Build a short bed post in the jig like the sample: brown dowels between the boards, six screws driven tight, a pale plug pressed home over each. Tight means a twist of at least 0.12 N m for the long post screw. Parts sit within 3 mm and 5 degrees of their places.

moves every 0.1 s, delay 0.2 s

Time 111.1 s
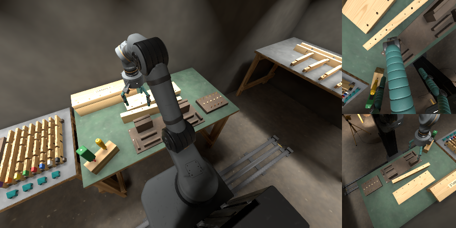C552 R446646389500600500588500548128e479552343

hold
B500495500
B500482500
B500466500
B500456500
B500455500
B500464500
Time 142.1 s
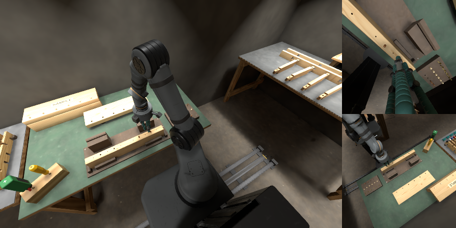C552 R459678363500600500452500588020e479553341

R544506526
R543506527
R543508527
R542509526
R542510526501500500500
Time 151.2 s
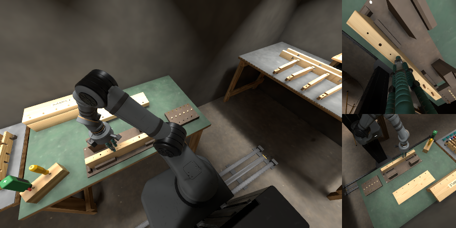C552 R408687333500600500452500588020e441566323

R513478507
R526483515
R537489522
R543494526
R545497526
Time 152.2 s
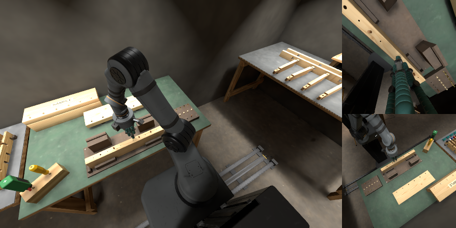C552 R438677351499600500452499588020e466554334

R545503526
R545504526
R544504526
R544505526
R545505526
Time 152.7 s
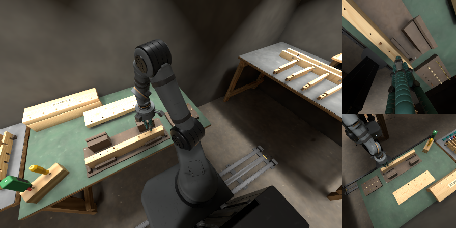C552 R462679366500600500452500588020e482554344

R545506527
R544506527500500500500
R544507526
R545508526
R545508526
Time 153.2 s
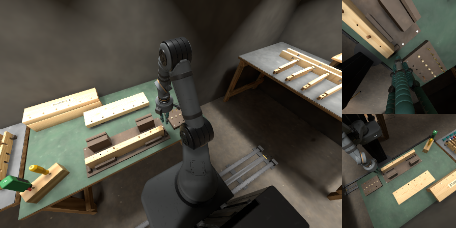C552 R487682380500600500452500588020e500556355

R544508526
R544509526
R544511526
R544512526
R542515525
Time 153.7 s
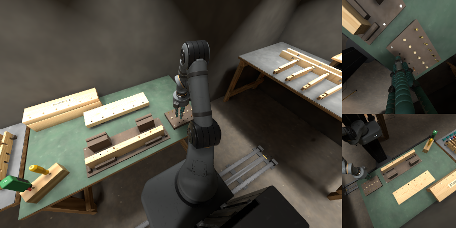C552 R512687395500600500452500588020e517563365

R538518522
R526520515
R513518508
R504511503
hold
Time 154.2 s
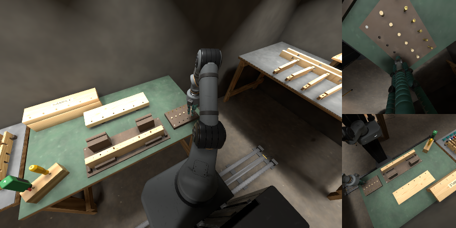C552 R532696407500600499452500588020e531574373

hold
R499500500500500500500
hold
R500501501
R501502502
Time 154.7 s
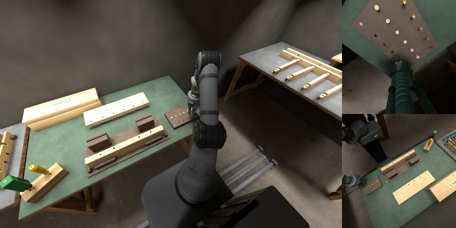C552 R534698408500600500452500588020e532576375

R501507502
R500512501
R500512500
R500507500
hold
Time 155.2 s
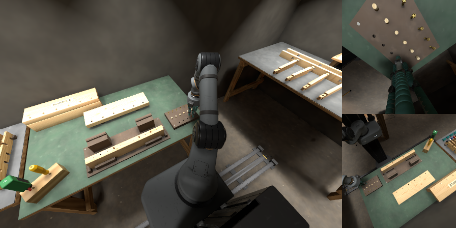C552 R534701408500600500452500588020e532578376

R500500500
R500500500500500500480
hold
hold
hold
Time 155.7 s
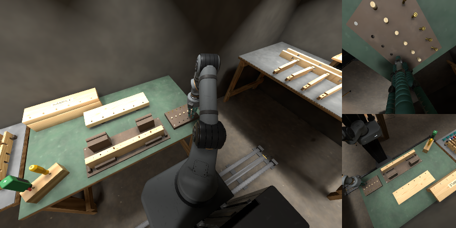C552 R534703408500600500452500588018e532580377

hold
hold
hold
hold
hold
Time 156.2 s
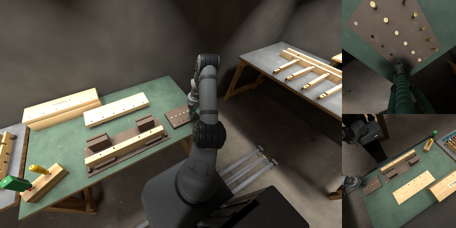C552 R534703408500600500452500588006e532580377

hold
R500487500
R498474499
R490467494
R480468488
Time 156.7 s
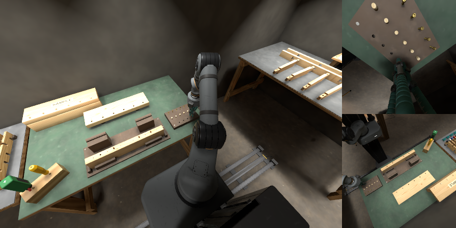C552 R534700408500600500452500588006e532578376

R469473482
R461478478
R458483476
R457485475
R457488474
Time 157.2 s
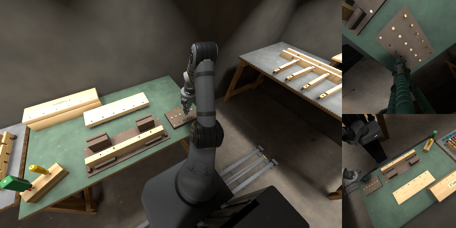C552 R519684399500600501452499588006e524564366

R456490474
R456491474
R456491474
R456492474
R456493474
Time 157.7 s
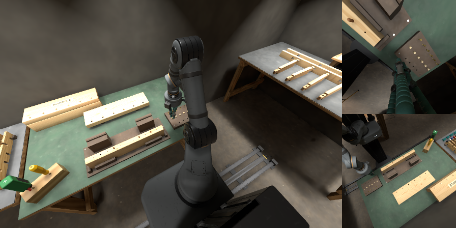C552 R495678385500600500452500588006e508555356

R455494475500500500500
R455495475
R456495474
R456495474e476499484
R456496474
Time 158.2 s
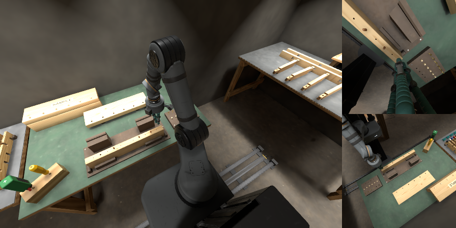C552 R470675371500600501452500588006e491552346

R456496474
R455497475
R454497475
R455498475
R455498474
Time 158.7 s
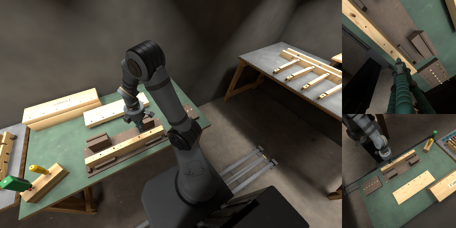C552 R446673357500600500452500588006e476552337

R455498474
R455499474
R455500474
R455500474
R455501475
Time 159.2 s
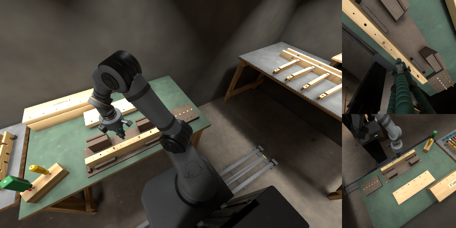C552 R421672342500600500452500588006e460555327

R456503475
R456505475
R458507476
R470510483
R483512491
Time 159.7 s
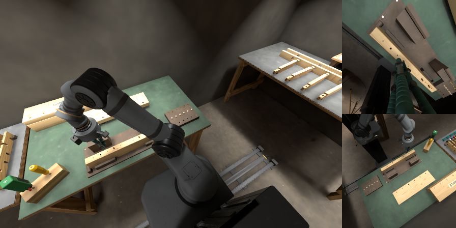C552 R397673328501600500452500588006e443562318

R494508497
hold
R501500500500500500500
R500500500
hold
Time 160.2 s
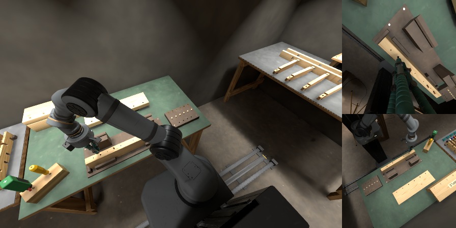C552 R390677324500600500452500588006e435567315

R500502501
R500509500
R500517500
R500516499
R500512500
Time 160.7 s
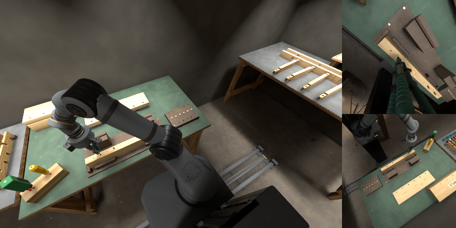C552 R390680324500600500452500588006e434568315

R500510500
R500514500
R500519501
R500518501
R500519501
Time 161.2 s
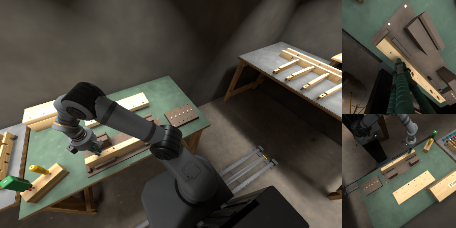C552 R389685324500600500452500588006e431571316

R500518501
R500515501
hold
hold
R500505501
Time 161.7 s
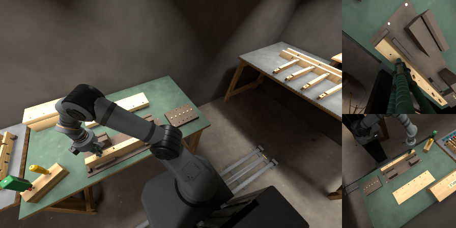C552 R389688324500600500452500588006e430573316

R500500501500500499514
R500499500
R500499500
hold
hold
hold
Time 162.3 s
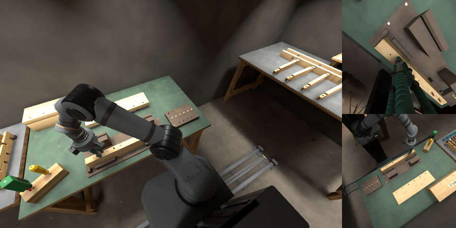C552 R390688324500600500452500588020e431573316

R500490500
R500479500
R500476500
R500480500
R500489500500500500500
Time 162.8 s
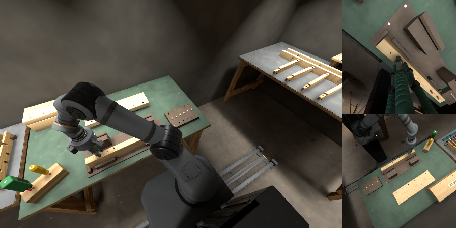C552 R390683324500600500452500588020e433570315

hold
R500500500
hold
B500499500
B500491500
B500477500
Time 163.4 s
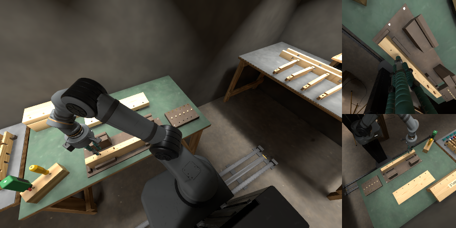C552 R390678324500600500452500588020e435567315

B500462500
B500451500
B500445500
B500446500
B500453500
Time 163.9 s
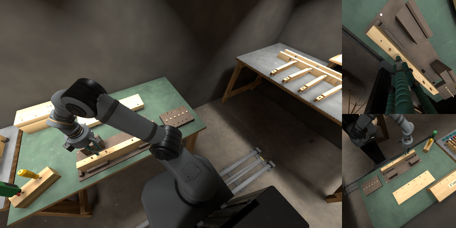C552 R390678324500600500452500588020e435567315

B499465500
B499480500
hold
hold
hold
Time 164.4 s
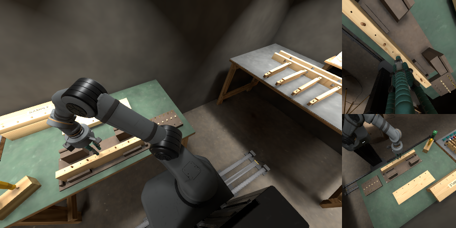C552 R389678324500600500452500588020e434567314

hold
hold
hold
hold
hold
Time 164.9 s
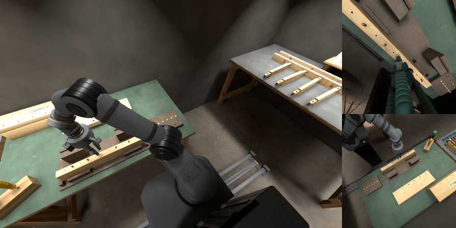C552 R390678324500600500452500588020e435567315

hold
R496499509504500502540
R491498520508500504540
R486498530511500506540
R484497537514500508540
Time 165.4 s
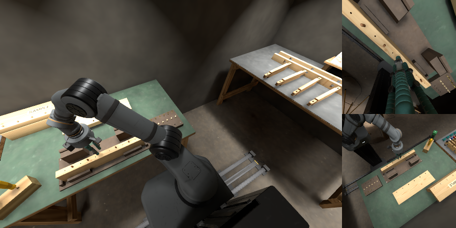C552 R389678325499600503452497588021e435567315

R482497540516500509540
R482496540516500509540
R481495539516500509539
R481495539516500509500
R481495539517500509500
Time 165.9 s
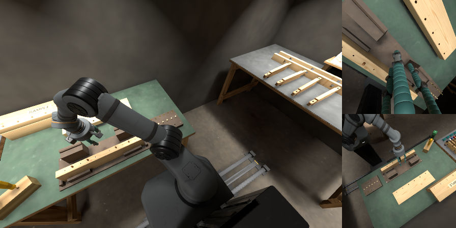C552 R381676345485595527455469584062e435568316

R481495540517500509500
R481495540516500509500
R481495540516500509500
R481494540517499509500
R481494539517499510500
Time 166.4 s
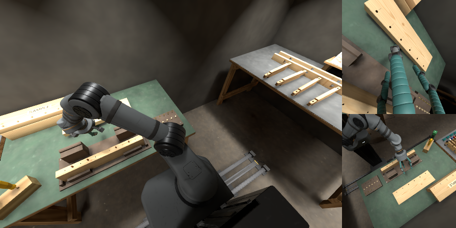C552 R371674366472580553462440570091e434575319

R482494539516500510500
R482494537516500509500
R485495530513499507500
R490497521509499505500
R496497512506500503500
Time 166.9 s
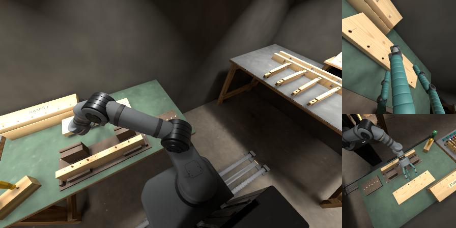C552 R361671387461556573473417549091e432591324

R499499504
hold
R500500500
R500502500
R500512500
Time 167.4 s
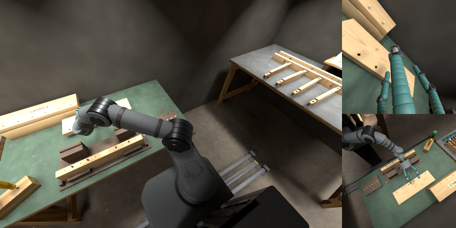C552 R358670393458547578477412541091e432596326

R500524499
R500535498
R500540498
R500539499
R500535500
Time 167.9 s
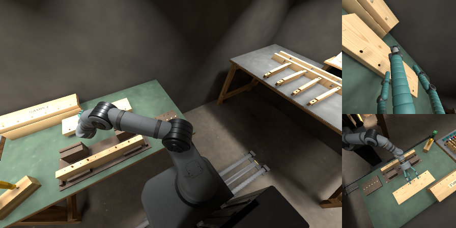C552 R358680393458547578477412541091e430604326

R500532500
R500528502
R497518505
R496509509
R495505510
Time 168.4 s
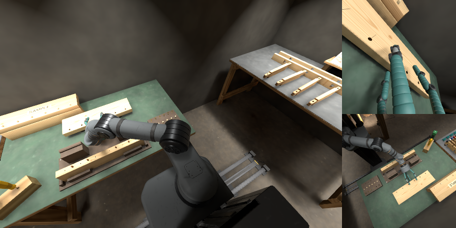C552 R358699393458547578477412541091e428621326

R495503509
R496502505
hold
R500500500
hold
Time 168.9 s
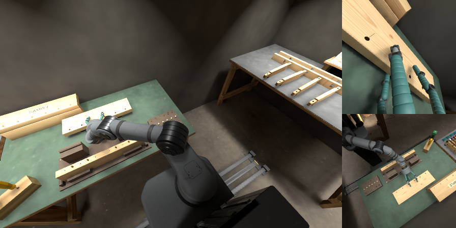C552 R356702397458547578477412541092e427626328

hold
R500498499500500501500
R501496498501500502494
R501494498503500502500
R501491498505500502487
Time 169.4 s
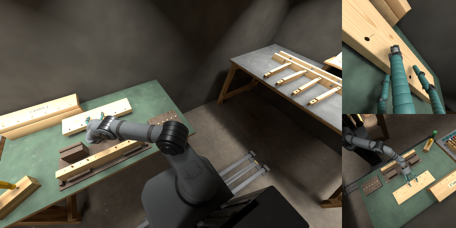C552 R356701397458547578478412541091e428626328

R501486499506500503500
R501486499506500503489
R501488499505500503500
R501489499505500503487
R501491499504500503500
